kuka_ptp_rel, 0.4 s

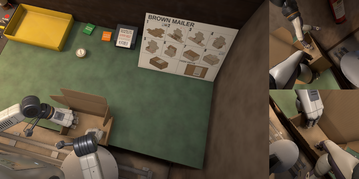R joints -26 12 -31 126 -6 -86 15, 213 -98 922, -41 -12 -91, 87 26 -42, 96, tips 15 -12 123, 21 106 124, 4 106 125, -13 106 122, -28 104 102. L joints -4 29 -41 112 49 -62 -52, 279 44 907, 0 -4 -100, -1 100 -4, 15, tips 15 -26 126, 22 -66 126, 4 -46 115, -11 -45 111, -22 -46 102. Torso joints 925. Base. Camera 208 -292 1871, 32 7 -94, 25 -97 1

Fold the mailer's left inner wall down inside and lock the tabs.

R: PTP_REL {A1 -0.13, A2 0.13, A3 0.09, A4 0.10, A5 0.10, A6 0.13, A7 -0.01}
L: PTP_REL {A1 -0.03, A2 -0.08, A3 -0.07, A4 0.08, A5 -0.23, A6 -0.05, A7 0.14}
L: GRIP(40.9)
L: SET_thumb({thumb_x 22.6, thumb_y 35.2, thumb_z -0.1})
L: SET_index({index_x -1.0, index_y 10.8, index_z -0.3})
L: SET_middle({middle_x -5.2, middle_y -18.9, middle_z 12.9})
L: SET_ring({ring_x -1.5, ring_y -18.8, ring_z 11.0})
L: SET_little({little_x -4.7, little_y -11.4, little_z 5.9})
